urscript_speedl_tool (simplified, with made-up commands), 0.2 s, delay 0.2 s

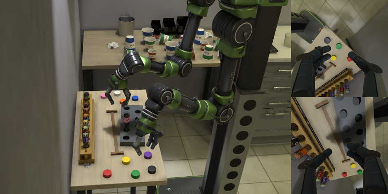R -90 934 1381, 0 100 0, 99 0 -12, 37, tips 0 -28 145, 12 26 147, -12 26 147. L 40 914 1036, 1 100 1, -69 1 -72, 44, tips 0 31 145, 12 -30 147, -12 -30 147. Base. Camera 1984, 2 54 84, 100 -4 0

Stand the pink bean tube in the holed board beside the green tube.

right: speedl(in_tool([-0.017, 0.034, 0.018, 0.00, 0.00, 0.00]), a=5)
right: rq_move(180)
right: set_thumb([0.000, 0.000, 0.000])
right: set_index([0.000, 0.000, 0.000])
right: set_middle([0.000, 0.000, 0.000])
left: speedl(in_tool([0.001, 0.001, 0.001, 0.00, 0.00, 0.00]), a=5)
left: rq_move(166)
left: set_thumb([0.000, 0.000, 0.000])
left: set_index([0.000, 0.000, 0.000])
left: set_middle([0.000, 0.000, 0.000])
set_base([0.000, 0.000, 0.00])
